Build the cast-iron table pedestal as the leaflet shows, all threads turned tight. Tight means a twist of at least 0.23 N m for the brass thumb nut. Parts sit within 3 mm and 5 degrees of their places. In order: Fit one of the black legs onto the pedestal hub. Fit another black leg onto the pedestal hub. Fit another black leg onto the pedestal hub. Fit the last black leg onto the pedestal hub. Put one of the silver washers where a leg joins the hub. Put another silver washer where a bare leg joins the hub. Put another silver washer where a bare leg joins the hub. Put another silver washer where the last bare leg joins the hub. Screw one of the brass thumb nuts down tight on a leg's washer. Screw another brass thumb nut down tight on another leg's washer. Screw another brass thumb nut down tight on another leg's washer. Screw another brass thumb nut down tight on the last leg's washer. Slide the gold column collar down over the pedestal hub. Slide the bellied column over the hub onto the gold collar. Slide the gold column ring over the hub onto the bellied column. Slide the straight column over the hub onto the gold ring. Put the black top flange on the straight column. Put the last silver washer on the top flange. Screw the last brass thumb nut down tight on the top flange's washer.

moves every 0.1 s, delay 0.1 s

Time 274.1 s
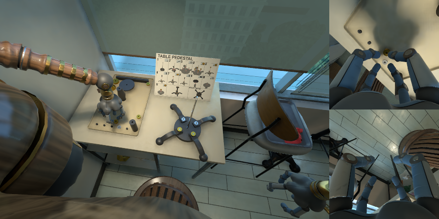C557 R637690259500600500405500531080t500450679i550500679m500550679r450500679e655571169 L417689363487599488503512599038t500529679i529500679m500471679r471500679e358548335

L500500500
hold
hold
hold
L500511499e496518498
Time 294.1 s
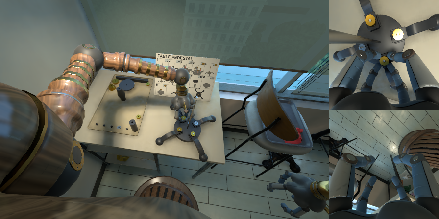C557 R637690259500600500405500531080t500450679i550500679m500550679r450500679e654571168 L528691363512595472435487426032t500526679i526500679m500474679r474500679e421588371

L499501499
L498502499501511497500t500497500i494500500m500505500r506500500e503499501
L498501499504528492500t500497499i497500499m500502500r503501499
L499501499506540488500t500494497i491501496m500507497r507500496e502502500
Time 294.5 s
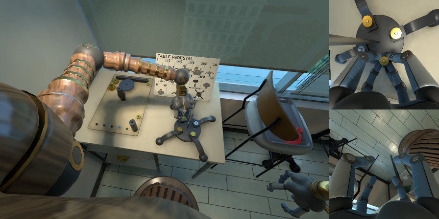C557 R637690259500600500405500531080t500450679i550500679m500550679r450500679e654571169 L528691364512595472425490434026t500523680i523499681m500478680r477500680e422587371

L499501499506544487500t500490495i486502492m500512493r512499493
L499501499506545487500t500489495i483502491m501515492r515499492e502502500
L499501499506545487500i484503491m502514492
L499500500506544487500i485504492r514498493e502501500
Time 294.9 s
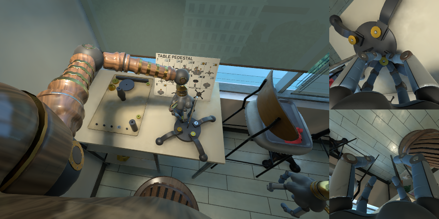C557 R637690259500600500405500531080t500450679i550500679m500550679r450500679e654571169 L528691363512595473401511494023t500521679i522498679m498478679r478501679e421588371

L499500500506544487500t500492496m504515492r514497493
L499500500506545487500i485506492m504516491
L499500500506544487500e501501500
L500501500505544487500
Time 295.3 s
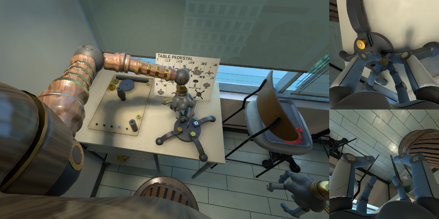C557 R637690259500600500405500531080t500450679i550500679m500550679r450500679e654571169 L527691363511595473423526558023t500520678i521498679m499477680r478500679e422589371

L500501499505544486500m503516491r514497493e500504499
L499501499506544486500
L499501499506544486500e501501500
L500501499505544487500i488504494r515498492
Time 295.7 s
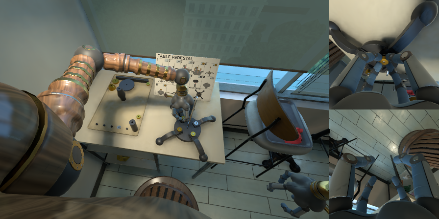C557 R637690259500600500405500531080t500450679i550500679m500550679r450500679e654571169 L527691363512596473481529594022t500520678i520499678m500478679r478499679e421589371

L500501499505544487500
L499501499506545486500e500503499
L499501499506545486500i490505496
L499501499505544486500e500504499
